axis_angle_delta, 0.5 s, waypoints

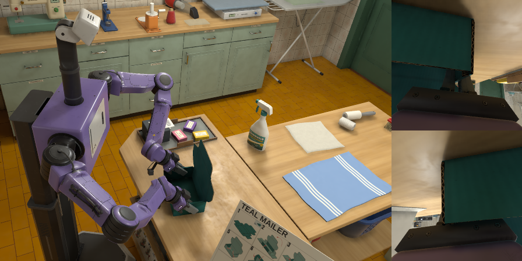R 527 -62 878, 66 20 -73, -33 94 -4, 14. L 461 137 896, 67 24 -71, -31 95 3, 14. Base. Camera 495 -1104 2111, 0 79 -62, 99 7 9

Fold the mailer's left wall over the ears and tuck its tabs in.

right position: 0.1 0.1 -1.0; rotation: 0.11 -0.99 -0.06 1.6; gripper: 1.1
left position: 0.3 0.1 -1.5; rotation: 0.86 0.50 0.10 0.8; gripper: 1.1
base: 0.0 0.0 0.0
